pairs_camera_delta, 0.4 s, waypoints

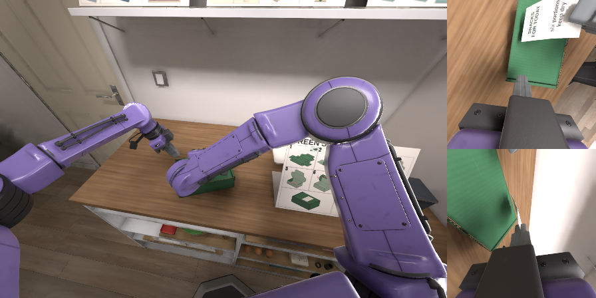R -65 28 584, 16 -22 96, -13 -97 -20, 0. L -203 21 631, 37 61 70, 22 67 -71, 0. Base. Head -12 44. Camera 608, 0 -72 -69

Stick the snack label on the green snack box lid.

R: position x=-1 y=+1 z=+3 rotation rx=+0.9 ry=-0.6 rz=+0.1 grip=-1 | L: position x=+36 y=-6 z=+11 rotation rx=+0.1 ry=-0.3 rz=-0.2 grip=+1 | base forward=+0 left=+0 turn_left=+0.0
